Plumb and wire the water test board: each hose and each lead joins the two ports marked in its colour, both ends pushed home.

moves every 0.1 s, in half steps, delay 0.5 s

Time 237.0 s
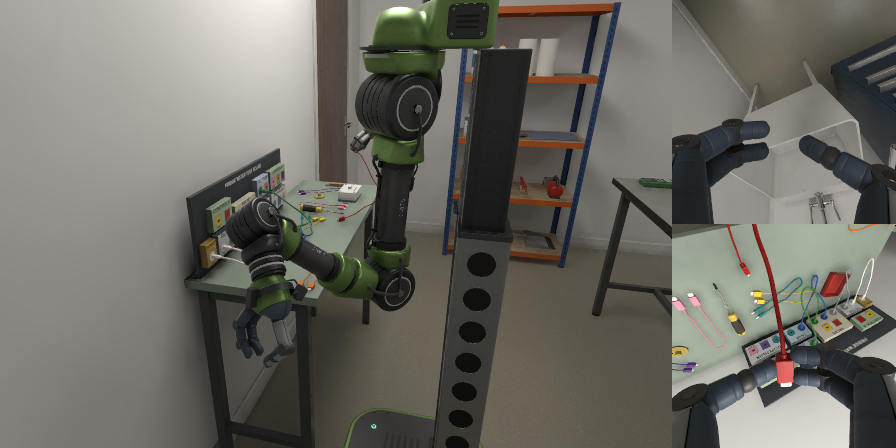C521 R520594689434573480479457412011t500486628i512514630m488514630e556602619 L469620402484596475569493428027t500522629i512479631m488479630e529616462

R498452499546434465500
R499440498548440467500
R502410499550456479500
R504378501548476492500
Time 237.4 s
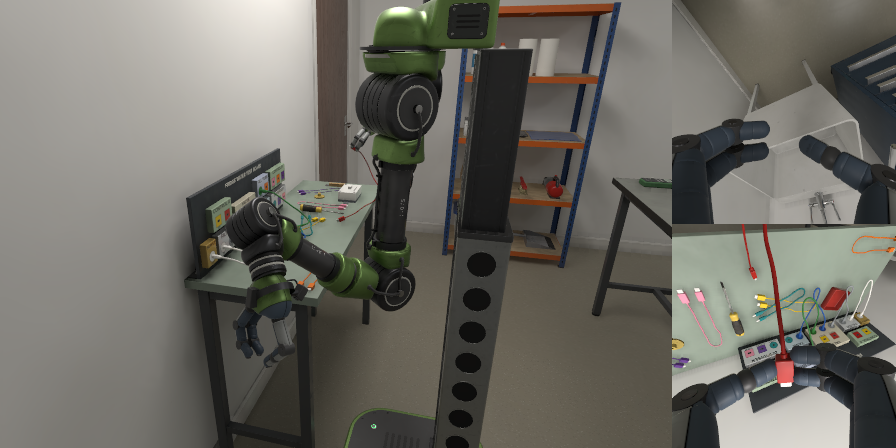C521 R520592689444579477491467406011t500486628i512514630m488514630e555601621 L469620402484596475569493428027t500522629i512479631m488479630e529616462

R507354502541496511500
R508344500531508526500
R502342493520512538500
R489344484511510545500t500507496i500493496m500494497
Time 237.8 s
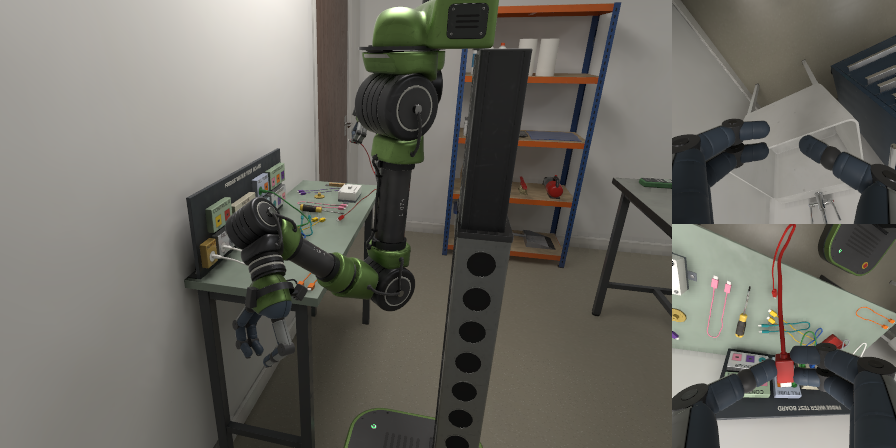C521 R520582690470595487527496404011t500486628i512514630m488514630e550596627 L469620402484596475569493428027t500522629i512479631m488479630e529616462

R464358463503502545500t500508495i500492496m500493497
R439378441499494544500t500510494i500491495
R413412420493484538500m500492496
R397448406488478531500i500490495
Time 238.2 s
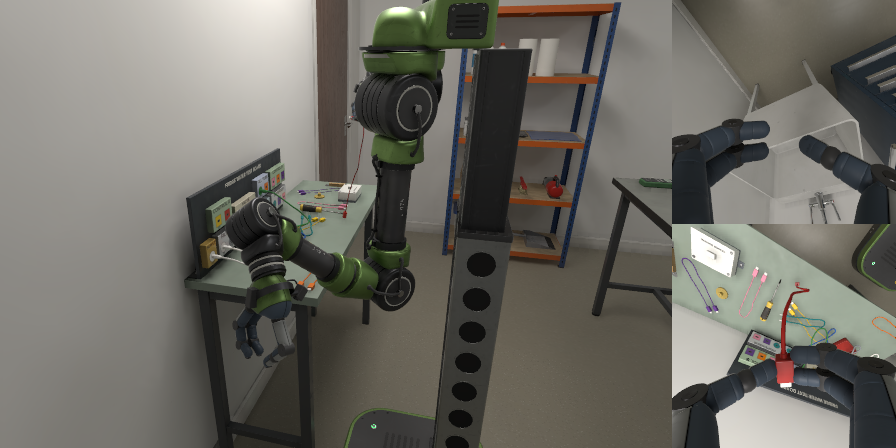C521 R521556691460591507525519405011t500486628i512514630m488514630e551588637 L469620402484596475569493428027t500522629i512479631m488479630e529616462

R397498408489476518500
R408544417493478504500
R437586442506490484500t500508496i500491496m500493497
R462612463521504465500t500506497i500493496m500494497
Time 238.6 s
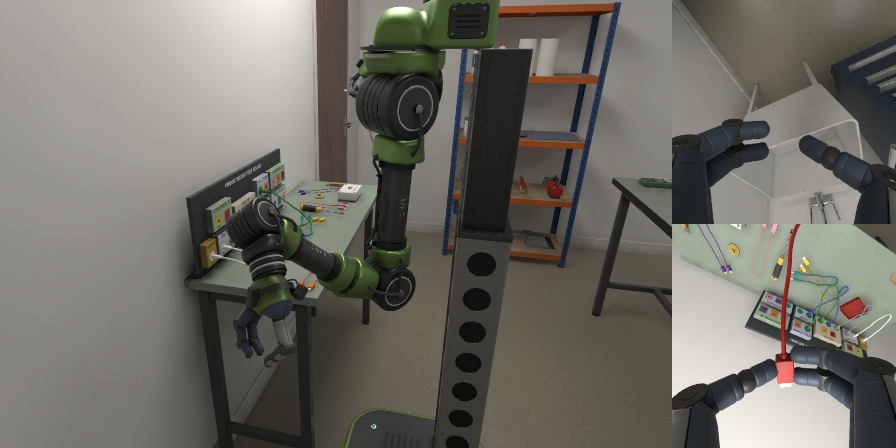C521 R513536685440580508520525405010t500487628i512514630m488514630e552580643 L469620402484596475569493428027t500522629i512479631m488479630e529616462

R475624474525510453500
R474626470520512448500t500507496i500492496
R460624456505514453500t500509496m500493497
R444622439489516462500t500510495i500491495m500492497
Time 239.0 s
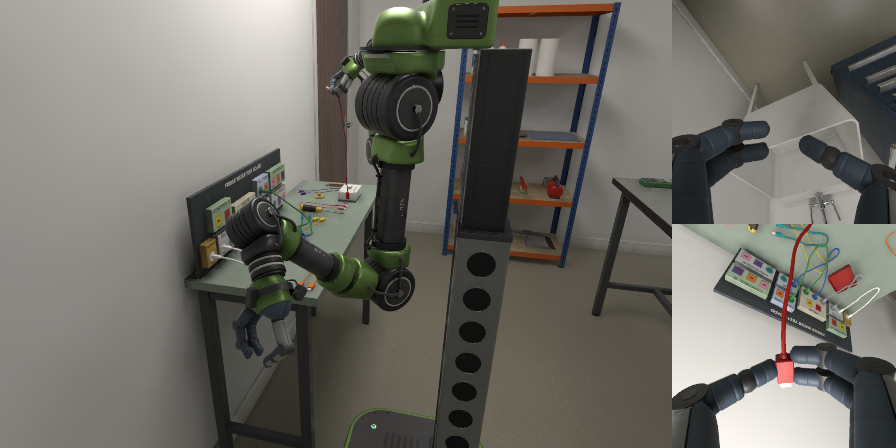C521 R496537670433574496530522407010t500487628i512514630m488514630e544582641 L469620402484596475569493428027t500522629i512479631m488479630e529616462

R434620426479522473500t500510494i500490494m500492496
R428616419475526480500t500508495i500491495
R427612416475532485500t500506497i500493496m500494497
R424610412475536487500
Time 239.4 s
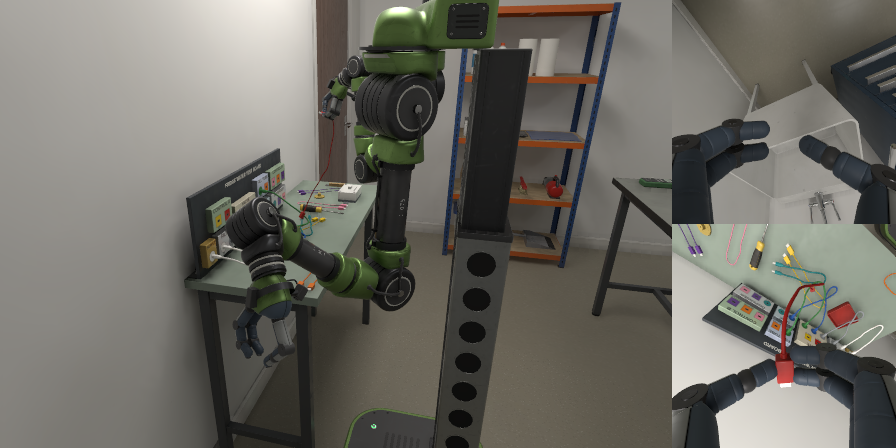C521 R489561664458590509532524408010t500487628i512514630m488514630e531597620 L469620402484596475569493428027t500522629i512479631m488479630e529616462

R423608410480538489500
R421608411484540490500t500507496i500492496
R421608411489538491500t500509495m500493496
R421608411491534492500t500507496m500494497
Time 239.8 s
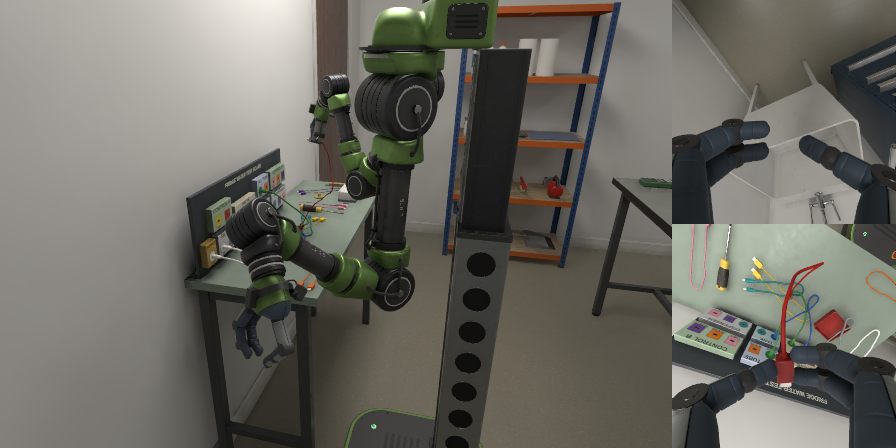C521 R479580653471596502522509403010t500487628i512514630m488514630e527603606 L469620402484596475569493428027t500522629i512479631m488479630e529616462

R420608413493528492500t500509495m500493496
R415608419495524491500i500491495m500492496
R407608432497518489500t500510494i500490495
R398606447496512487500
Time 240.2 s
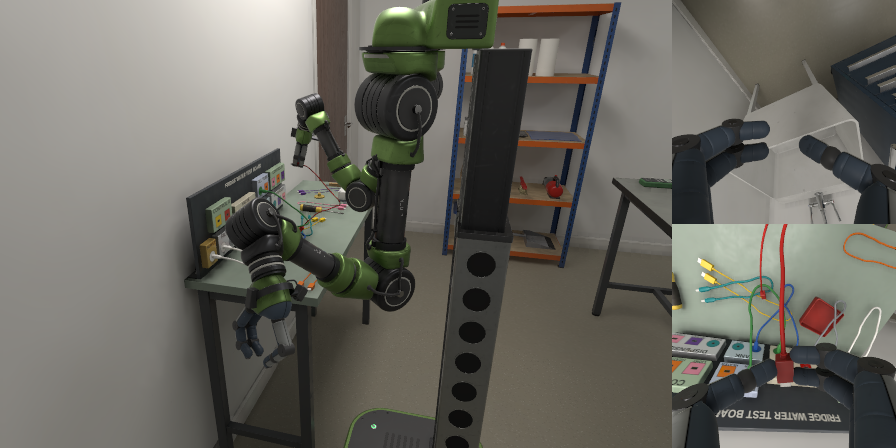C521 R465599638478597496500496400010t500486628i512514630m488514630e526607592 L469620402484596475569493428027t500522629i512479631m488479630e529616462

R393596476
R392584501498502499500
R407564516
R427542520
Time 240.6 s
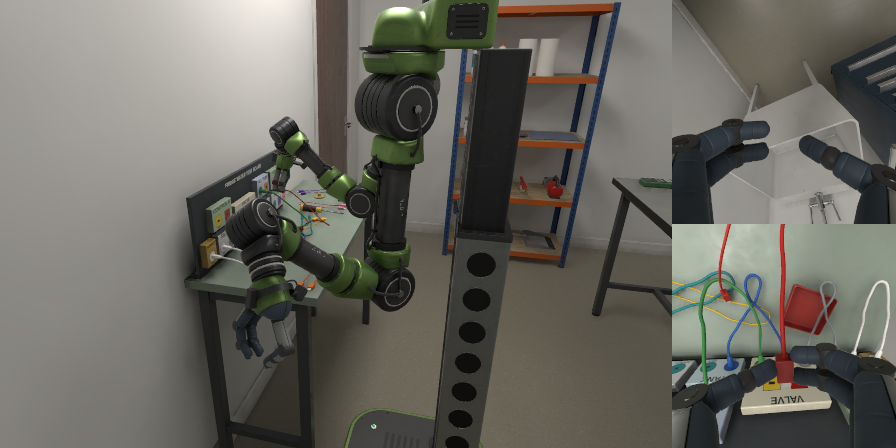C521 R449620622484599496481493402010t500487628i512514630m488514630e524609582 L469620401484596475569493428027t500522629i512479631m488479630e529616462

R457520515
R481506508501500504500
R497500503t500508496i500491495m500493497
Rt500506497i500493496m500494497
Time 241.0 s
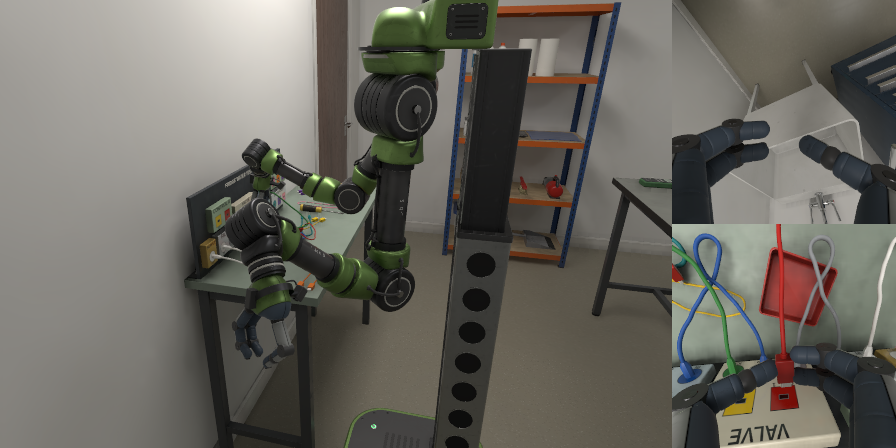C521 R430636619488599495478493403010t500487628i512514630m488514630e513603582 L469620401484596475569493428027t500522629i512479631m488479630e529616462

hold
hold
hold
hold
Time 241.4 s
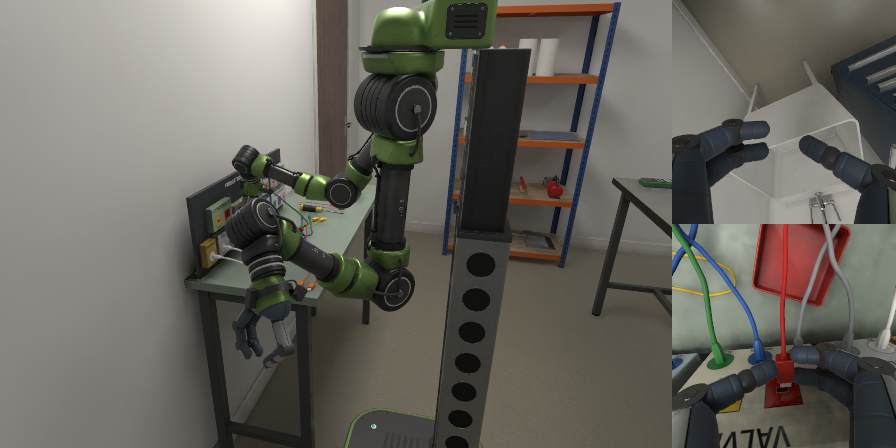C521 R424639621487599495478493403010t500487628i512514630m488514630e509601583 L469620402484596475569493428027t500522629i512479631m488479630e529616462

R503498503
hold
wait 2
R501498502499500498500
R497498505501500498500
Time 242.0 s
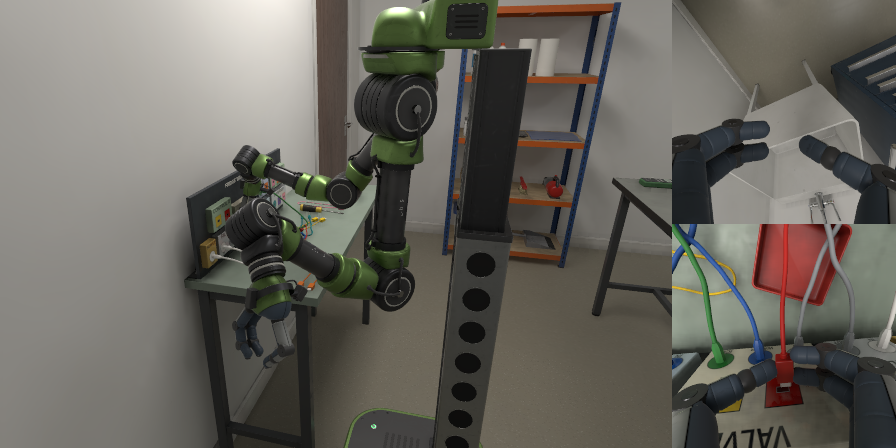C521 R424639621487599496478493403010t500486628i512514630m488514630e509601583 L469620402484596475569493428027t500522629i512479631m488479630e529616462

R495498506
R493498504
R490496503
R490496503
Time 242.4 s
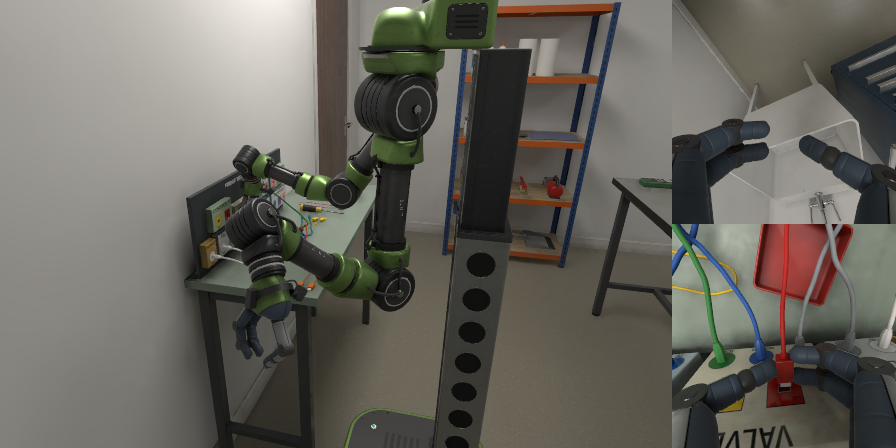C521 R425639621487599496478493403010t500486628i512514630m488514630e509601583 L469620402484596475569493428027t500522629i512479631m488479630e529616462

R489498503
R489498503t500507496i500492496
R489498503t500509496m500493497
Rt500510495i500491495m500492496
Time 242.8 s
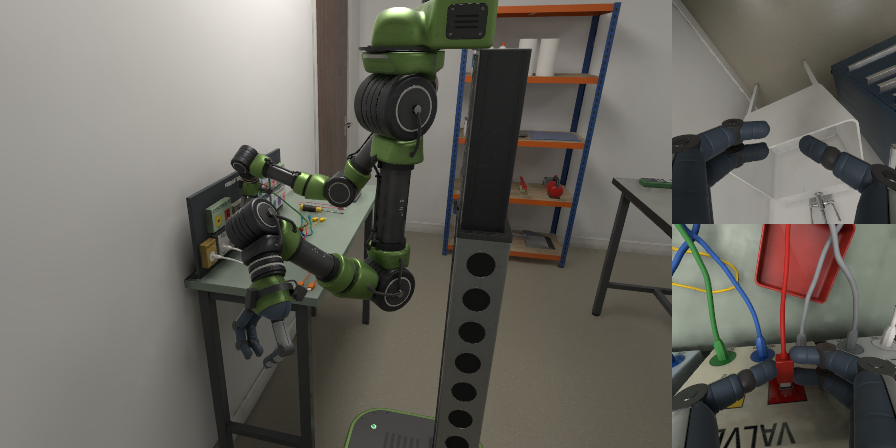C521 R423639622488599496478494403010t500486628i512514630m488514630e508600584 L469620402484596475569493428027t500522629i512479631m488479630e529616462

Rt500510494i500490495
hold
hold
R497498503500500500500t500507496i500492496m500493497
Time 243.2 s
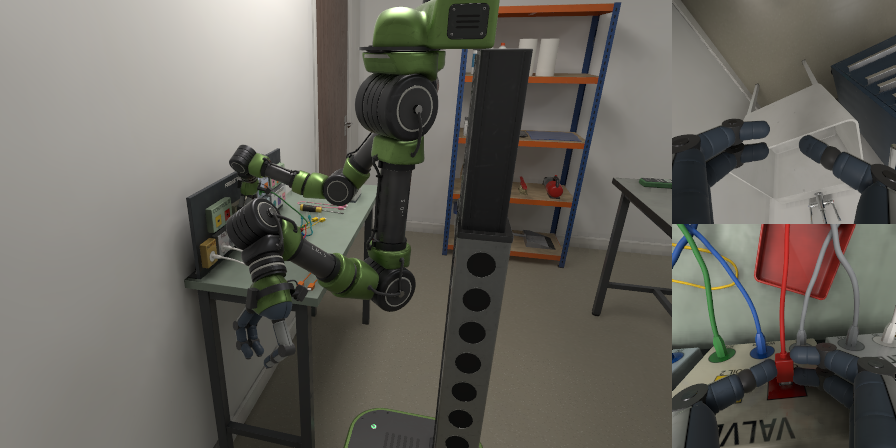C521 R422639622488599496478494403010t500486628i512514630m488514630e507599584 L469620401484596475569493428027t500522629i512479631m488479630e529616462

R501498502t500502499i500497499m500498499
Rt500499500i500501500m500501500
Rt500498500i500502500m500502500
Rt500497500i500503500m500503500
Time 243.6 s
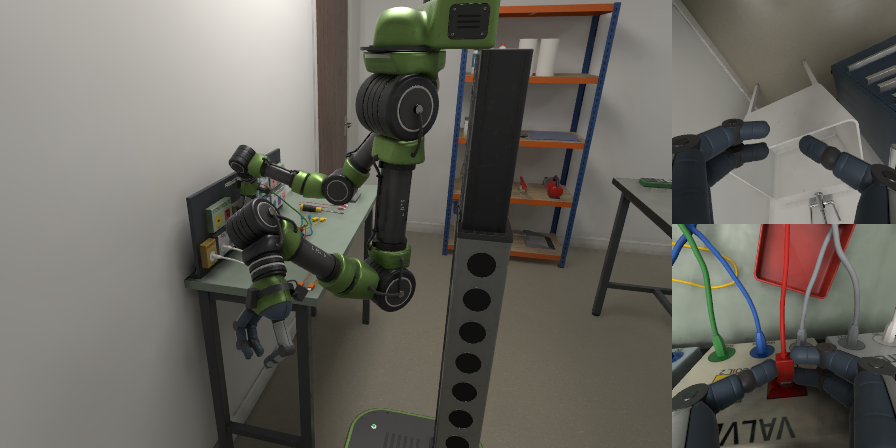C521 R422639623488599496478494403010t500487628i512514630m488514630e506599584 L469620401484596475569493428027t500522629i512479631m488479630e529616462

Rt500496500i500504500m500504500
R506500498504500501500t500495501i500504500m500504500
R507500496507500502500
R509500495511498503500
R507500496511498503500
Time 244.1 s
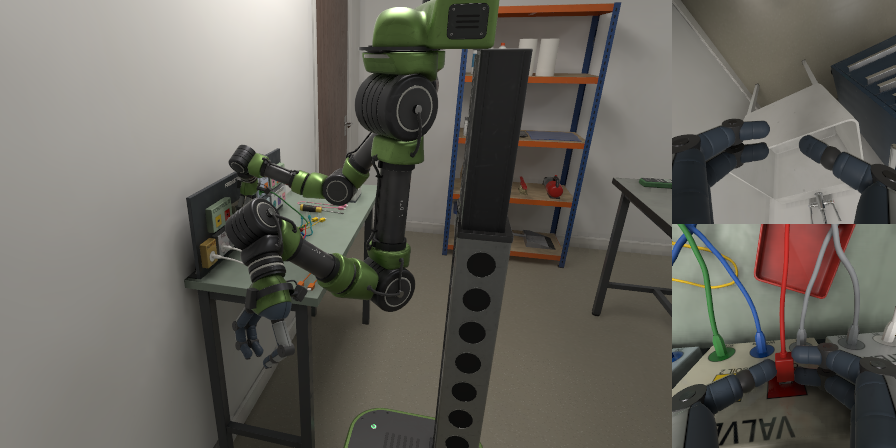C521 R422639623488599496478494403014t500484628i512516630m488516631e506599584 L469620401484596475569493428027t500522629i512479631m488479630e529616462

hold
hold
Rt500499500
hold
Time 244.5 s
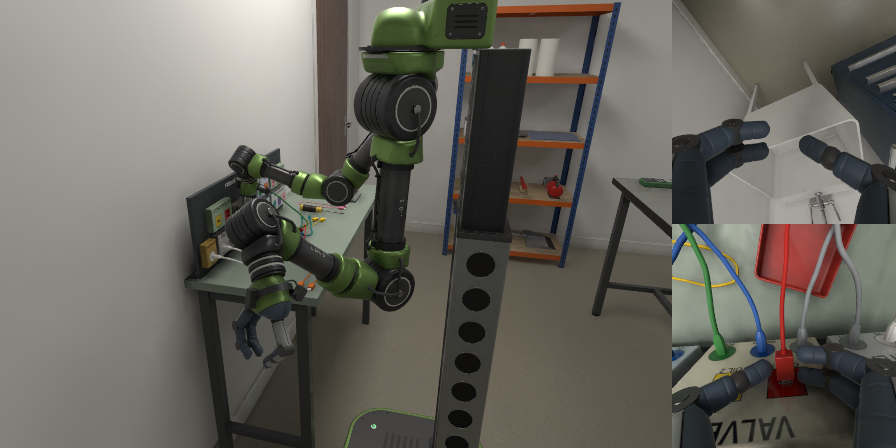C521 R422639623487599499478496403023t500480629i512520630m488520631e507600583 L469620402484596475569493428027t500522629i512479631m488479630e529616462

hold
R504500499t500504500i500495500m500495500
R506502498
Rt500504500m500495500
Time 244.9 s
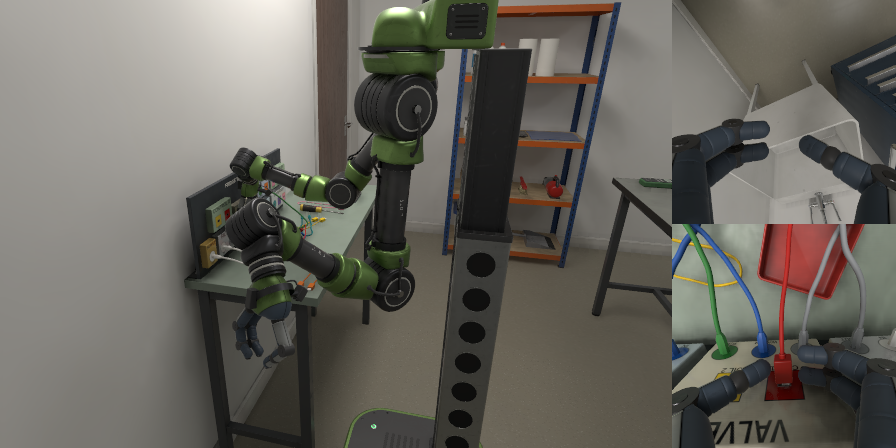C521 R423639622487599503479500402024t500479629i512520630m488520631e509601582 L469620401484596475569493428027t500522629i512479631m488479630e529616462

Rt500504500i500495500m500495500
R502500501t500504500i500495500m500495500
Rt500504500
Rt500507495i500496497m500494496
Rt500515489i500490494m500488492
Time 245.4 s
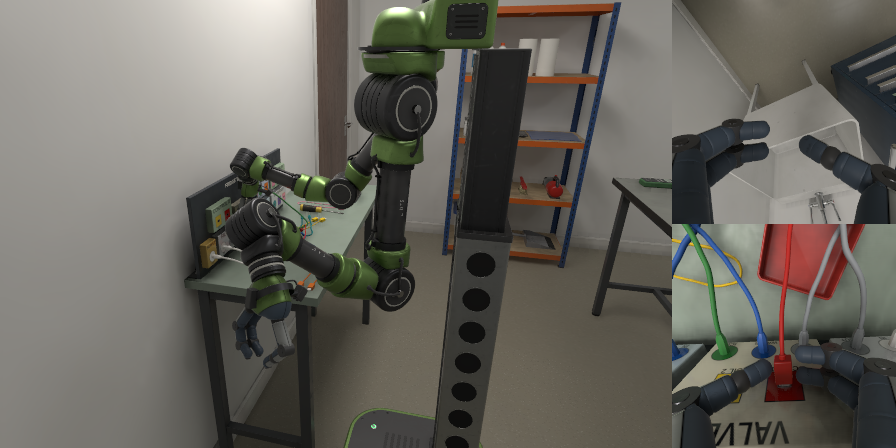C521 R423640622487599503479500402017t500482629i512517630m488516631e509601582 L469620401484596475569493428027t500522629i512479631m488479630e529616462

Rt500516488i500489493m500486491
Rt500514491i500490495m500486493
Rt500510494i500493497m500489495
Rt500509495i500494498m500490495
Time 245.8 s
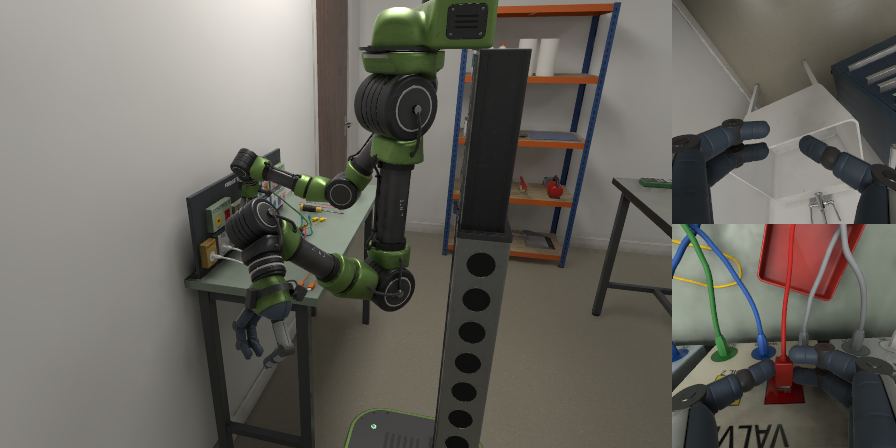C521 R423640622487599503479500402011t500485630i512513631m488514631e509601582 L469620401484596475569493428027t500522629i512479631m488479630e529616462

hold
Rt500509495
R497496503
R488494508
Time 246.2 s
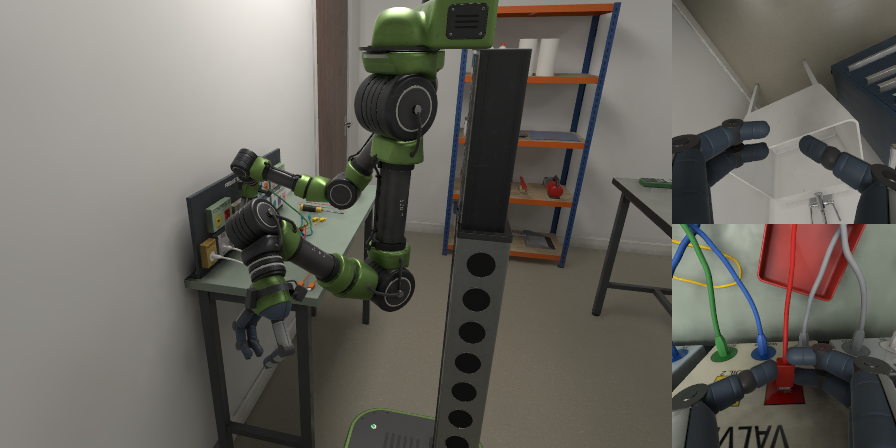C521 R423640622487599503479500402007t500487627i512510628m488513630e509601582 L469620401484596475569493428027t500522629i512479631m488479630e529616462

R482492510
R476490511t500511494i500493497m500489495
R474490512t500512493i500492496m500488494
Rt500512492i500491495m500487493
R482492510501500504500t500512493
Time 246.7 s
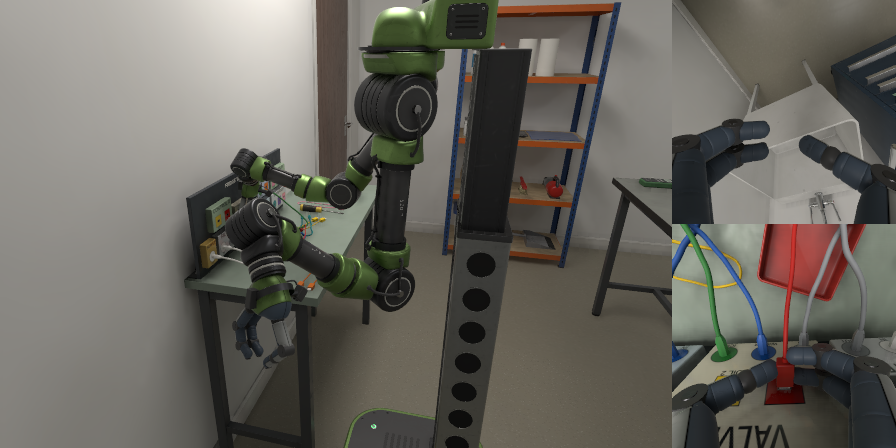C521 R423640622487599503479500402008t500487627i512511629m488513630e509601582 L469620401484596475569493428027t500522629i512479631m488479630e529616462

R497496505t500511493i500491496m500487493
R505496503
R509498502i500492496
Rm500488494
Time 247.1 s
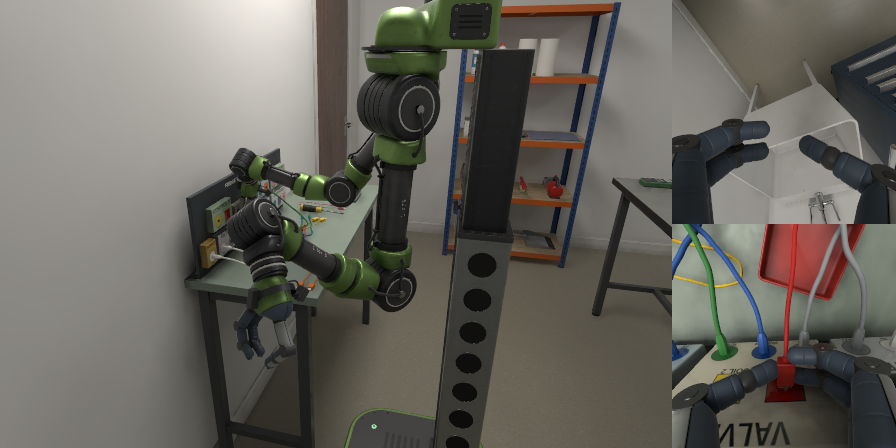C521 R422639622487599503479500402008t500488627i512511629m488514631e507599583 L470620401484596475569493428027t500522629i512479631m488479630e529616462

R501496502t500510494
R497496503i500493497
hold
hold
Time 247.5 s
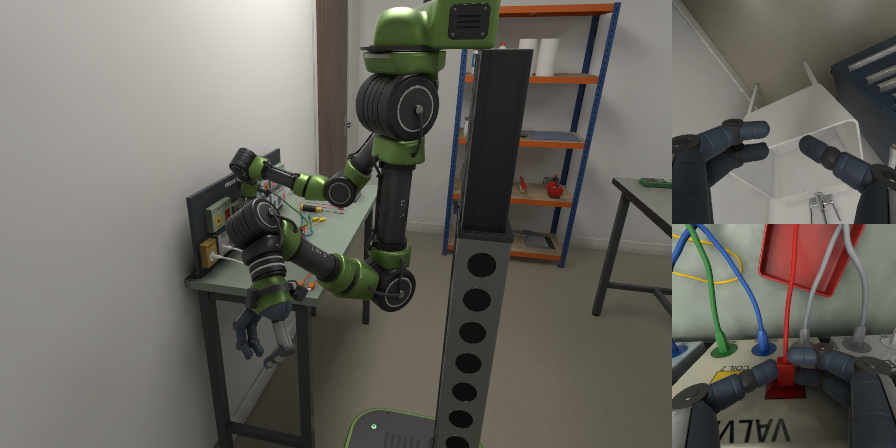C521 R422639623486599503480500402008t500488628i512511629m488514631e508600583 L469620401484596475569493428027t500522629i512479631m488479630e529616462

hold
hold
R501498502t500508495i500494498m500490495
Rt500501498i500501500m500497497
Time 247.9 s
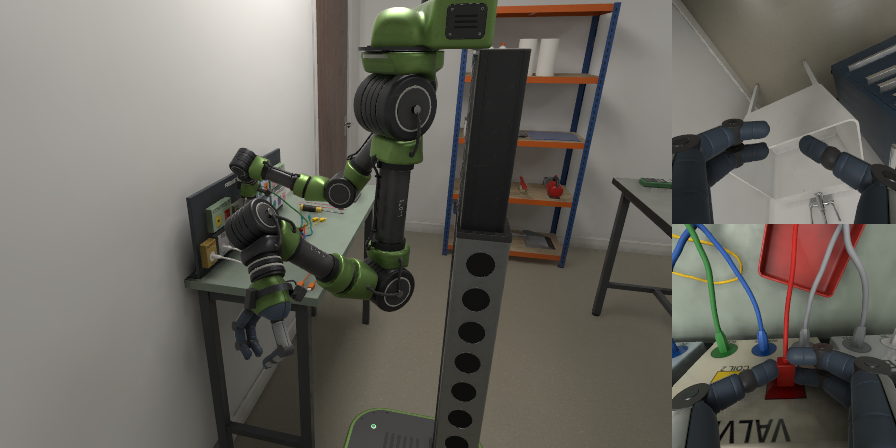C521 R422639623486599503479500402008t500488628i512511629m488514631e508600583 L469620401484596475569493428027t500522629i512479631m488479630e529616462

R502500499t500493501i500507501m500504499
R502498501500500500500t500491502i500510502m500507500
Rt500491502i500510502m500507500
R504490499t500495501i500506501m500504500
R511472497t500499500i500502500
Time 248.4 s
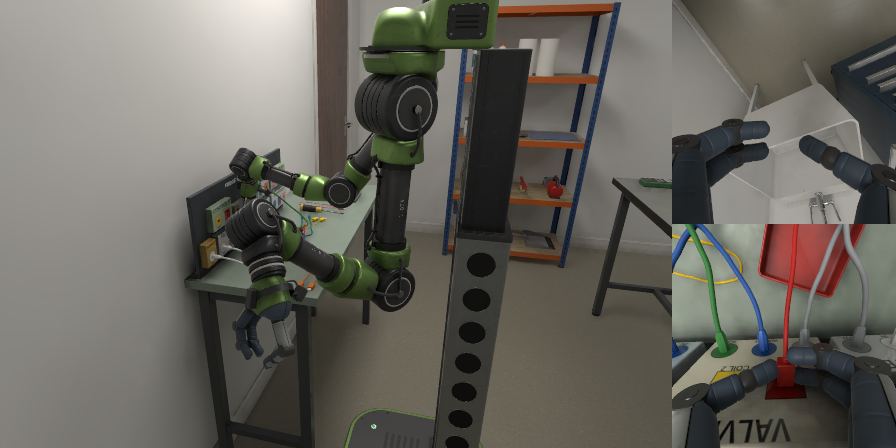C521 R422639623486599503479500402008t500487628i512511629m488514631e508600583 L469620401484596475569493428027t500522629i512479631m488479630e529616462

R520452496500504500500
R530446495500524500500i500499500
R536448493501546502500
R539456492507560515500
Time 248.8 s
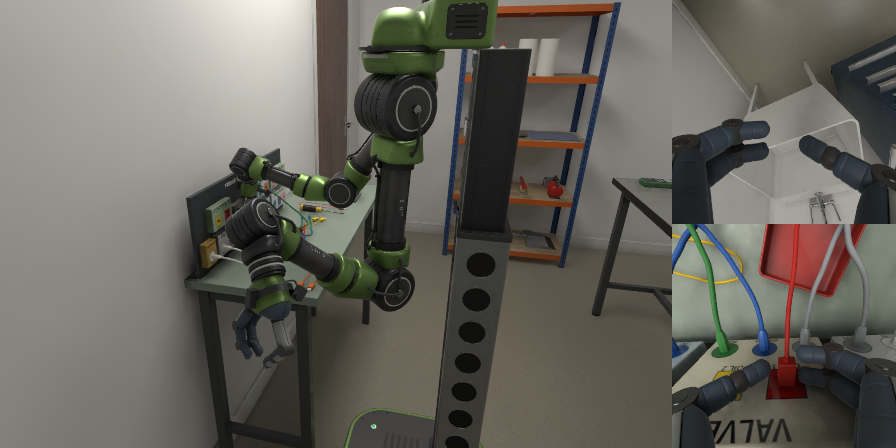C521 R422639623486599503479500402025t500478629i512521631m488521631e508600583 L469620402484596475569493428027t500522629i512479631m488479630e529616462

R541464492514562531500
R543472491516558547500
R543476491513554557500
R542480494506552561500
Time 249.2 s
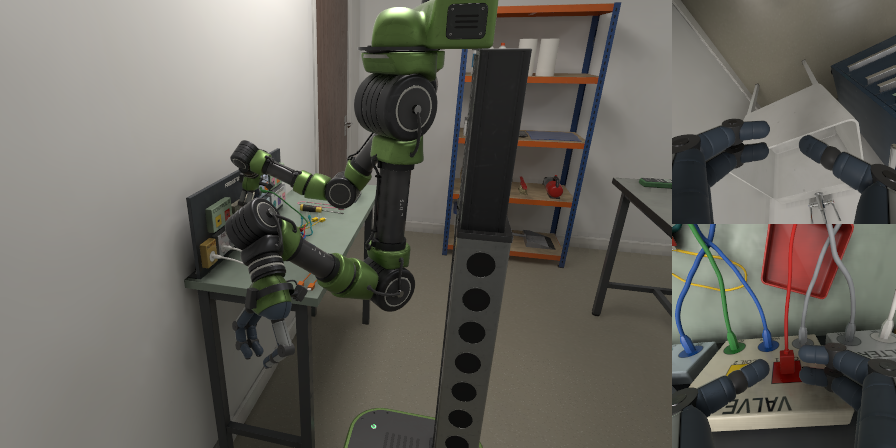C521 R425632622486599504472500404026t500478629i512521631m488521630e508601582 L469620401484596475569493428027t500522629i512479631m488479630e529616462

R538486495496552564500
R532490497486552565500
R529492498479552563500
R525494499472552559500
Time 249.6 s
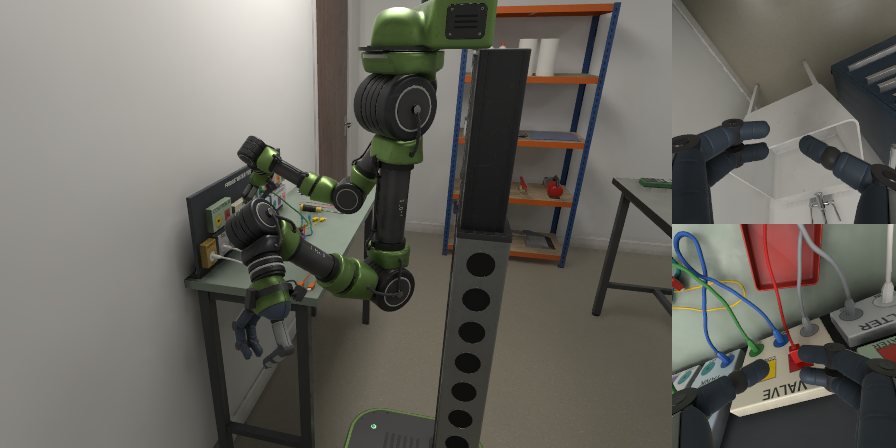C521 R431626621471594518440497420026t500478629i512521631m488521630e514604580 L469620402484596475569493428027t500522629i512479631m488479630e529616462

R524496497465552557500
R522496498460552554500
R520496498457552551500
R516496499454552547500
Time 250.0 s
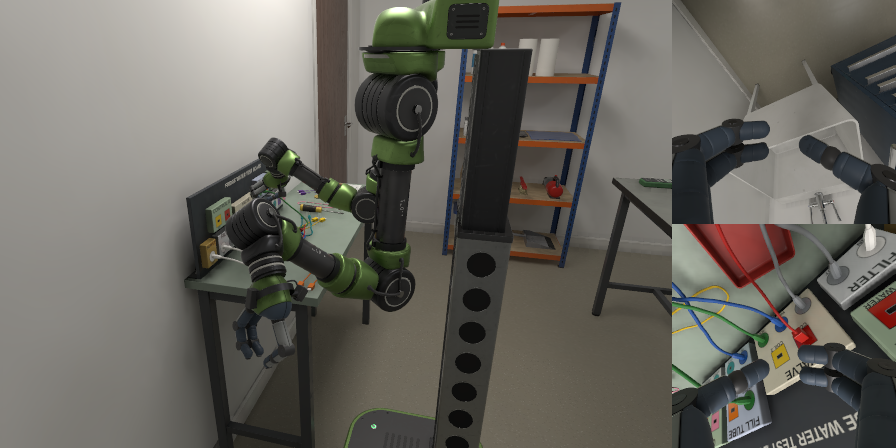C521 R437623620445578529425469442026t500478629i512521631m488521630e528611576 L469620401484596475569493428027t500522629i512479631m488479630e529616462

R515498500452550542500
R512500498464534527500
R508498500481518514500
hold
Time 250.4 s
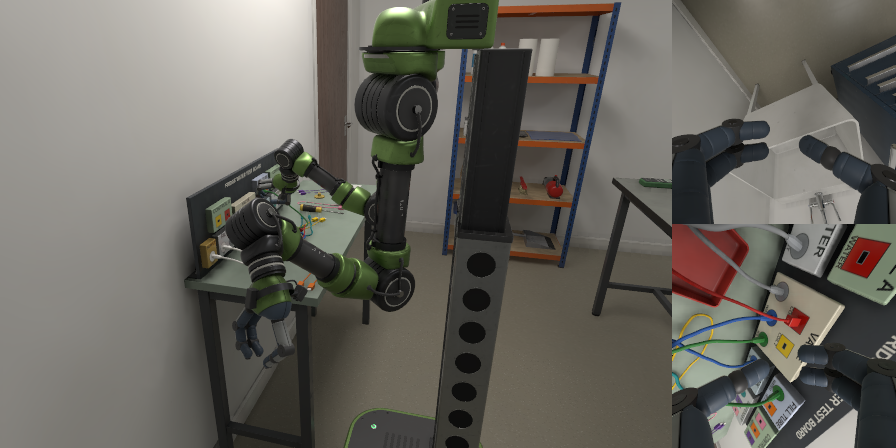C521 R440622620430563535429432481026t500478629i512521631m488521630e541614575 L469620401484596475569493428027t500522629i512479631m488479630e529616462

hold
hold
R506498498480518510500
R508498500460534520500
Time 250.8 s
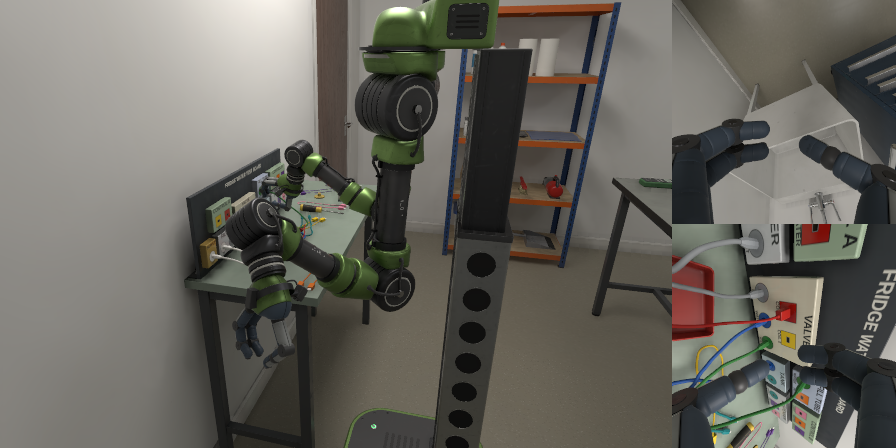C521 R442622620427557538443419512026t500478629i512521631m488521630e545615574 L469620402484596475569493428027t500522629i512479631m488479630e529616462

R512498498445548525500
R512496498440552522500
R514496498437552519500
R515496500435552513500
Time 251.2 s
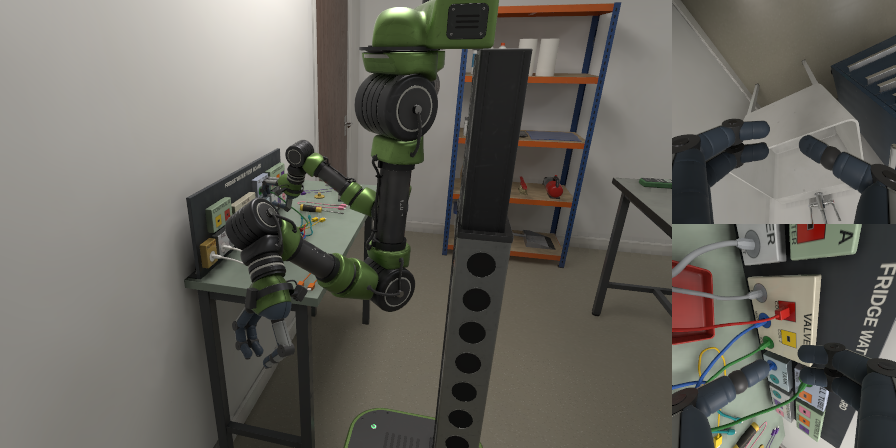C521 R442622620427557538445418517026t500478629i512521631m488521630e545615575 L469620401484596475569493428027t500522629i512479631m488479630e529616462

R515496500433550507500
R515496500432550504500
R515498500431550500500
R515496502432550495500
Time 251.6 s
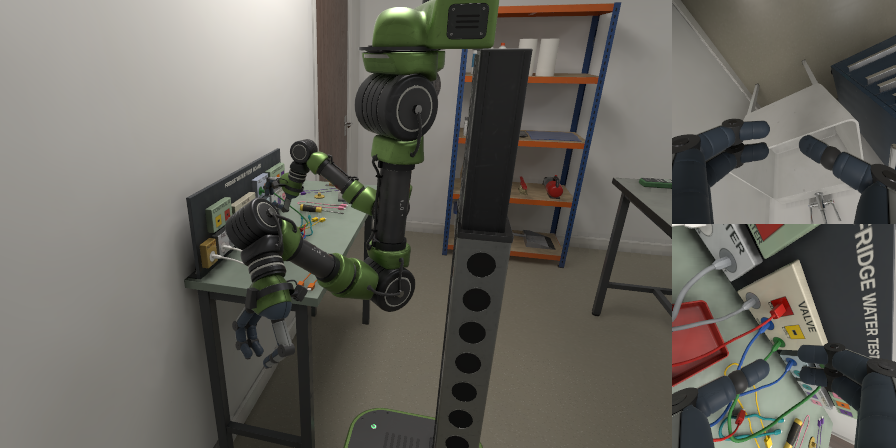C521 R444622619431561540467425557026t500478629i512521631m488521630e545615576 L469620402484596475569493428027t500522629i512479631m488479630e529616462

R517496501432548489500
R519498501434548482500
R523498499437550477500
R525500499441554472500
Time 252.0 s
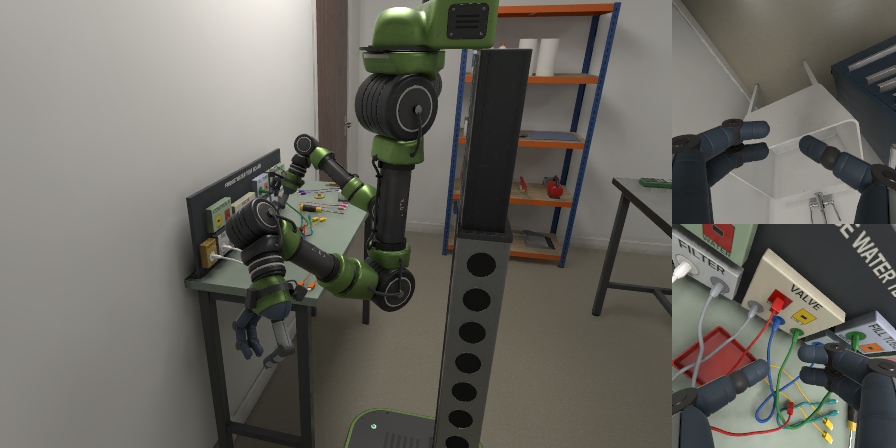C521 R446621619440573532492454589026t500478629i512521631m488521630e543614579 L469620402484596475569493428027t500522629i512479631m488479630e529616462

R529500498450556465500
R530502497456558459500
R534504496467562453500
R534504496475564453500
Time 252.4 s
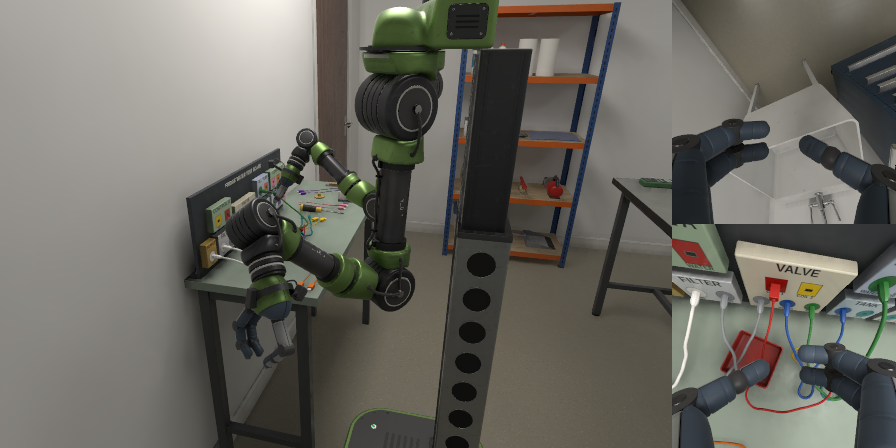C521 R449622619455588516518491598026t500478629i512521631m488521630e539613584 L469620402484596475569493428027t500522629i512479631m488479630e529616462

R534506494484570459500
R534506494490574467500
R536508493494578481500
R538508495498580492500
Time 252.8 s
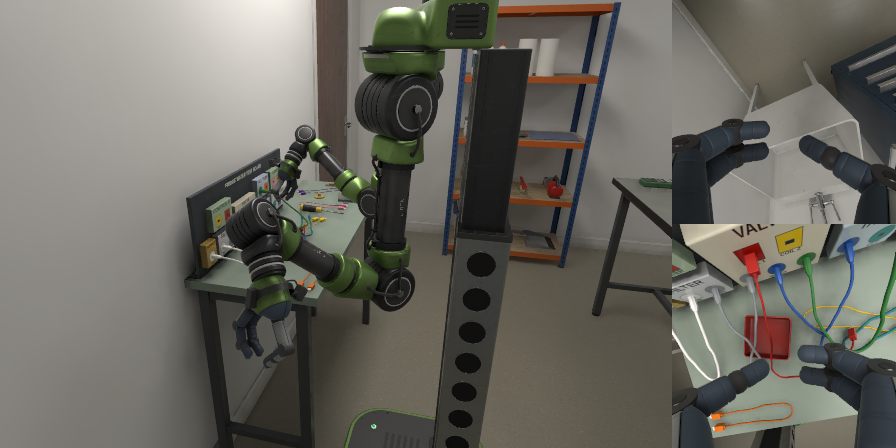C521 R455622619480598502551509586026t500478629i512521631m488521630e535611587 L469620402484596475569493428027t500522629i512479631m488479630e529616462

R538510495502580499500
R538510495502578501500
R534510494502566501500
R528510496502550501500
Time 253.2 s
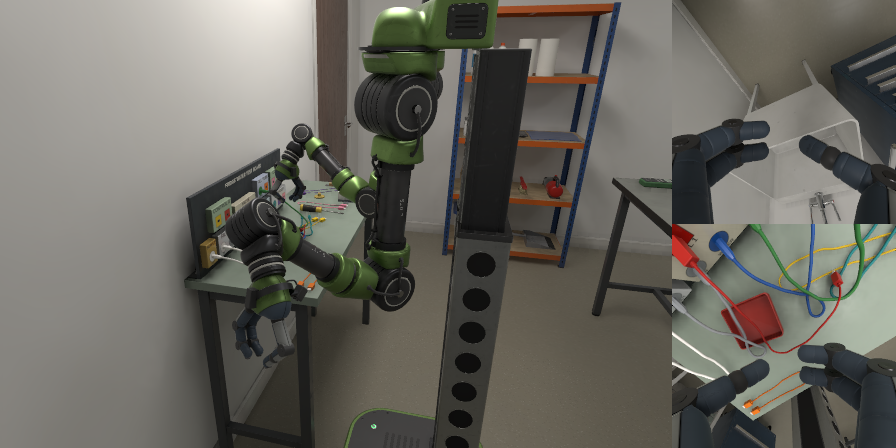C521 R460623618500600498579501561026t500478629i512521631m488521630e534611587 L469620402484596475569493428027t500522629i512479631m488479630e529616462

R518506497502530501500
hold
R504500501
hold
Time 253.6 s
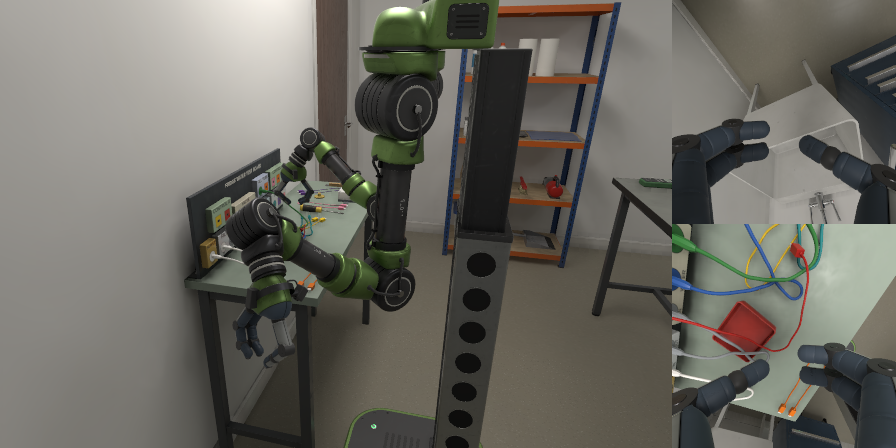C521 R466625617501600497598500518026t500478629i512521631m488521630e543614581 L469620402484596475569493428027t500522629i512479631m488479630e529616462

hold
B500495500
B500484500
B501472500
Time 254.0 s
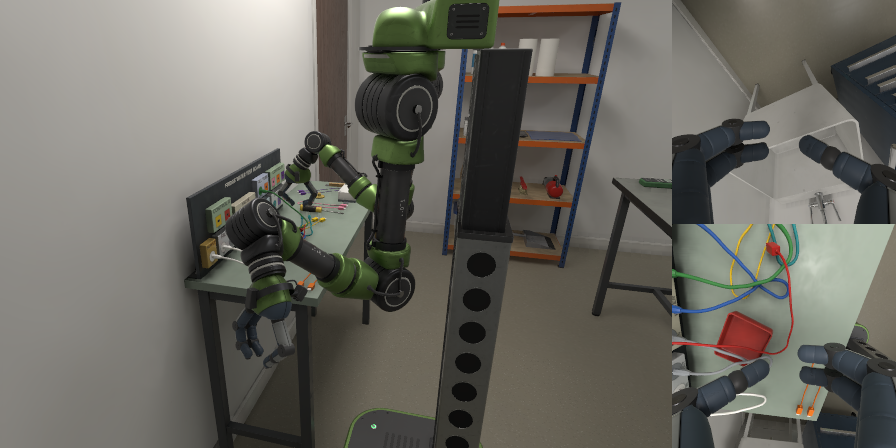C521 R469626617500600499600500500026t500478629i512521631m488521630e548615576 L469620402484596475569493428027t500522629i512479631m488479630e529616462

B501468500
B501475500
hold
hold
hold
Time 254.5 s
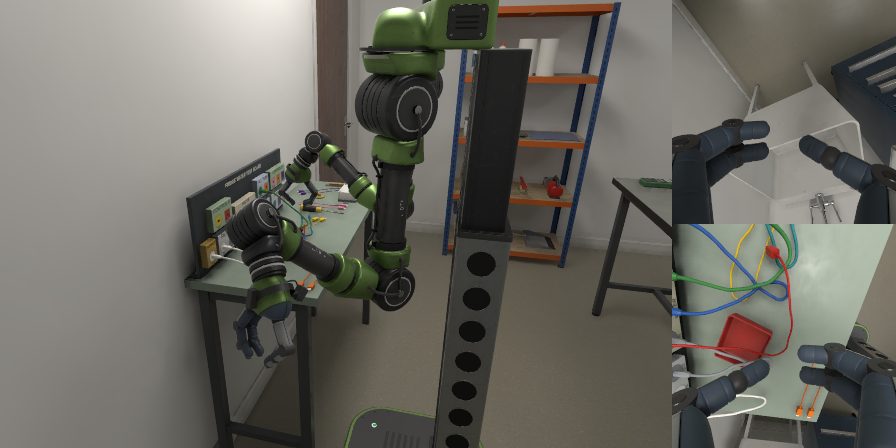C521 R470626619500600499600500500026t500478629i512521631m488521630e550615583 L470621404484596476569493428027t500522629i512479631m488479630e530616468

hold
hold
hold
hold
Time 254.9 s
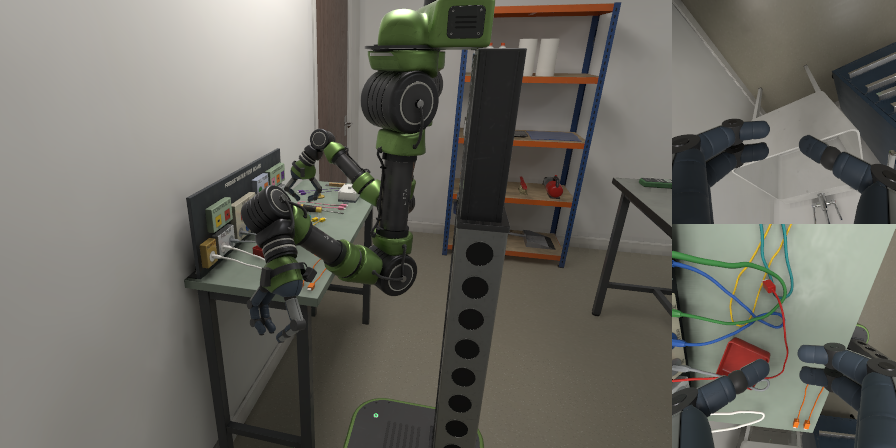C521 R473627632499600497600501500026t500478629i512521631m488521630e551615589 L473619417484595474569492428027t500522629i512479631m488479630e532616475

hold
hold
hold
hold
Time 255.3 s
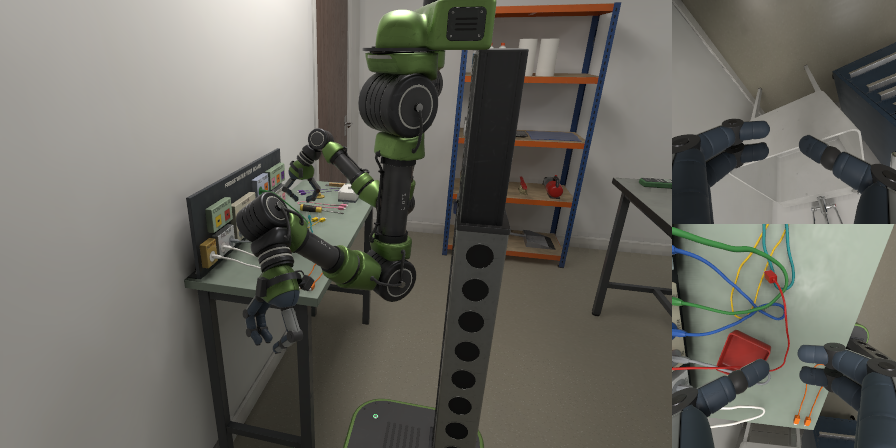C521 R471626627500600499600500500026t500478629i512521631m488521630e551615588 L471621412484596476569493428027t500522629i512479631m488479630e532616474

hold
R503520503
R505542503
R506568500
